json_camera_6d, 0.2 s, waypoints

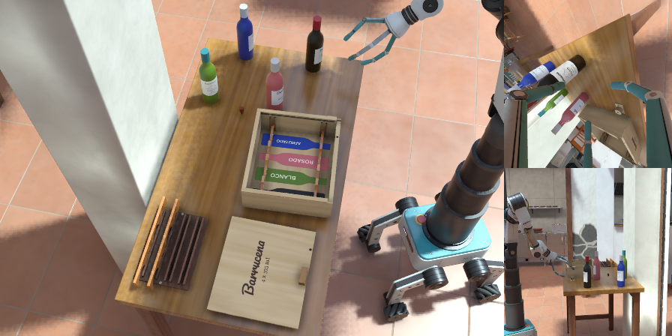R 349 -393 1958, -74 45 50, 38 89 -25, 104, tips 0 -59 200, 51 29 200, -50 29 200. Base. Camera 1611, -3 -52 -85
{"arm": {"position": [0.349, -0.393, 1.958], "rotation": [0.563, -0.005, 0.826, 0.377, 0.891, -0.252], "gripper": 0.104, "thumb": [0.000, -0.059, 0.200], "index": [0.051, 0.029, 0.200], "middle": [-0.050, 0.029, 0.200]}, "base": [0.000, 0.000, 0.000]}

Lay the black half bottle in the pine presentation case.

{"arm": {"position": [0.324, -0.386, 1.961], "rotation": [0.508, 0.267, 0.819, 0.110, 0.923, -0.369], "gripper": 0.105, "thumb": [0.000, -0.059, 0.200], "index": [0.050, 0.030, 0.200], "middle": [-0.051, 0.029, 0.200]}, "base": [0.000, 0.000, 0.000]}
